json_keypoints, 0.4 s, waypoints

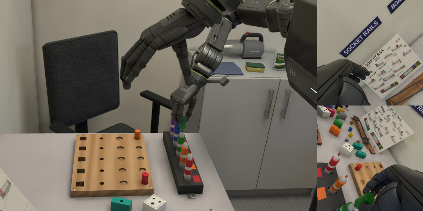R 365 -206 163, 0 0 -100, 82 57 0, 15, tips 13 25 104, 20 52 105, 5 52 105, -8 34 52, -18 34 47. L 529 265 486, 0 0 -100, -100 0 0, 81, tips 13 10 103, 18 -89 104, 3 -90 105, -11 -90 102, -24 -88 86. Base. Camera 621 836 720, -15 -89 -43, -99 13 7
{"right": {"points": [364.9, -205.7, 283.0, 351.2, -215.6, 162.9, 379.6, -195.9, 163.1], "thumb": [12.7, 25.0, 104.4], "index": [20.0, 52.4, 105.4], "middle": [5.4, 51.9, 105.4], "ring": [-7.9, 34.2, 52.4], "little": [-17.8, 33.6, 47.1]}, "left": {"points": [528.8, 265.4, 606.4, 478.3, 265.4, 486.5, 578.9, 265.4, 486.3], "thumb": [12.6, 10.3, 103.3], "index": [17.8, -89.0, 104.3], "middle": [3.4, -89.5, 105.2], "ring": [-10.6, -90.1, 102.1], "little": [-23.7, -87.9, 85.7]}, "base": [0.0, 0.0, 0.000]}

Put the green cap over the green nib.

{"right": {"points": [365.7, -206.6, 254.0, 357.2, -211.4, 134.0, 374.0, -199.8, 134.1], "thumb": [12.5, 28.1, 103.8], "index": [19.2, 52.5, 105.4], "middle": [5.2, 49.3, 104.5], "ring": [-7.9, 34.3, 52.3], "little": [-17.6, 33.7, 47.1]}, "left": {"points": [528.9, 265.5, 606.4, 478.3, 265.3, 486.5, 578.9, 265.3, 486.3]}, "base": [0.0, 0.1, 0.000]}
